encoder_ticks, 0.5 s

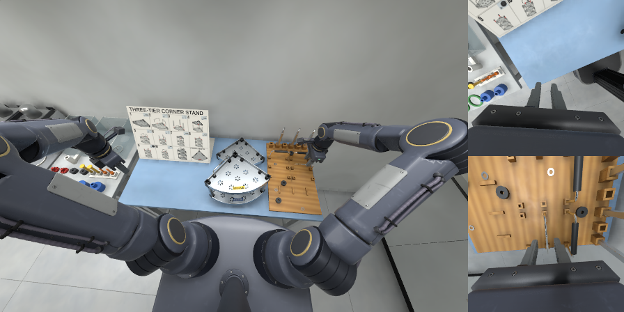R joints 28 42 16 93 -42 48 -78, 490 -337 103, 0 0 -100, 100 0 0, 32. L joints 30 8 -12 107 -17 53 -64, 309 475 231, 0 0 -100, -50 -86 0, 20. Torso joints 524. Base. Camera 43 6 785, 55 4 -84, 8 -100 0
2370,2527,2235,3102,1572,2599,1163,32,2389,2134,1908,3265,1860,2650,1323,20,524,0,0,2048

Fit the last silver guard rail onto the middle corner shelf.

2370,2587,2207,3091,1543,2547,1181,32,2389,2134,1908,3265,1860,2650,1323,20,524,0,0,2048
